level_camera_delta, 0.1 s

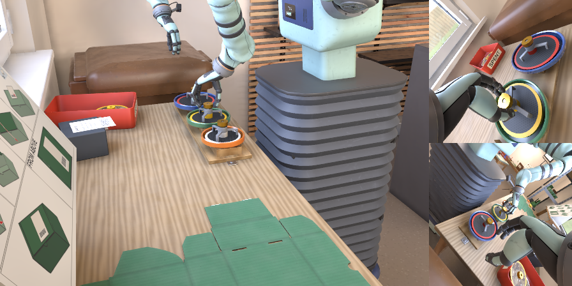R -149 337 1498, 0 100 0, 41 0 -91, 42, tips 13 12 104, 20 67 105, 5 66 105. L -28 440 1230, 1 100 1, 96 -1 -27, 37, tips 13 -14 104, 20 -64 106, 5 -64 105. Base. Camera 529, -1 42 91, 100 2 0

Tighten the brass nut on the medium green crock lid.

R500500500500500500501t500500500i499500499m500500500 L500500501499460501489t500494500i500507500m500505500 B500500500
